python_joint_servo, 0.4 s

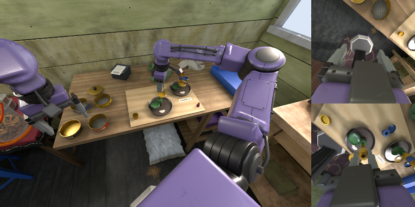R joints 147 67 34 104 -41 -100 21, 492 -385 162, 0 0 -100, 58 -81 0, 28. L joints 151 10 46 94 -3 -87 74, 472 38 267, 0 0 -100, 0 -100 0, 94. Torso joints 710. Camera 130 -50 604, 50 -42 -76, -63 -77 1
right.servo_j([2.559, 1.161, 0.595, 1.814, -0.720, -1.747, 0.374])
right.gripper.move(0.028)
left.servo_j([2.641, 0.174, 0.804, 1.640, -0.058, -1.517, 1.293])
left.gripper.move(0.094)
torso.move(0.710)

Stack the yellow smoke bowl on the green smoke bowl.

right.servo_j([2.488, 1.171, 0.578, 1.830, -0.811, -1.639, 0.339])
right.gripper.move(0.000)
